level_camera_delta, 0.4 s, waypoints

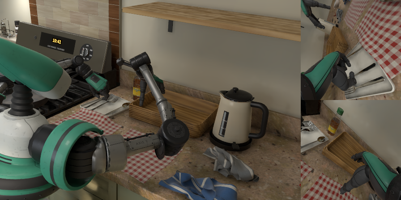R 15 562 1235, 0 100 0, 48 0 88, 96, tips 15 -12 123, 21 106 124, 4 106 125, -13 107 122, -28 104 102. L -213 673 1451, 19 93 32, -84 -2 55, 9, tips 17 -30 106, 18 -64 107, 6 -44 74, -10 -40 65, -22 -39 60. Base. Camera 1638, 2 42 91, 100 -4 0

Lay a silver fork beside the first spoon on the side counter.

R500500500 L510514520499515497498t500500500i500501501m500500500l500500500 B500500500
